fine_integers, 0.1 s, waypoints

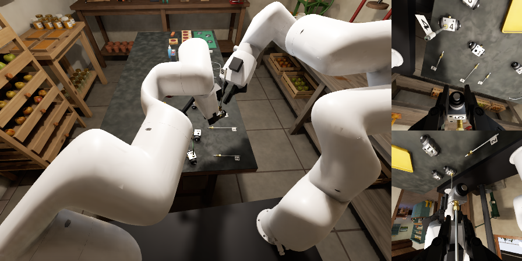R 434 -176 274, -52 53 -67, -72 -70 0, 20. L 399 -118 212, 8 -23 -97, 94 34 0, 26. Camera -26 -10 661, 63 -8 -77, -13 -99 0
43423,-17632,27385,-24116,10196,10684,2000,39869,-11755,21246,16894,23982,-2044,2621

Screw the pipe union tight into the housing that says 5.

43155,-16581,25985,-25879,5974,12766,2000,39917,-11667,21318,16874,23968,-2068,0
